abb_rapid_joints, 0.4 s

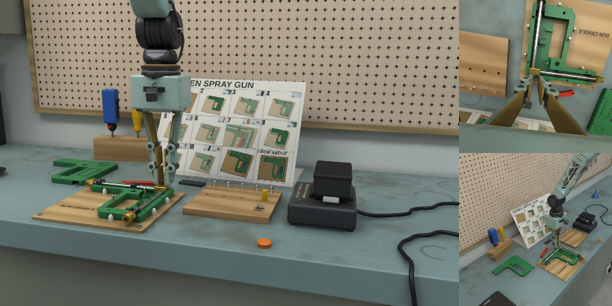R joints -1 50 100 0 31 1, 834 10 53, 0 0 -100, 0 100 0, 14. Torso joints 163. Camera -65 -395 349, 94 25 -24, 26 -97 1
MoveAbsJ [-0.7,49.6,99.6,0.2,30.6,0.6], vmax, fine, tool0;
g_MoveTo 14.0;
Set_torso [163.4];

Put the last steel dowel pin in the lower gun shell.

MoveAbsJ [-0.7,48.1,100.7,0.2,31.2,0.6], vmax, fine, tool0;
g_MoveTo 13.5;
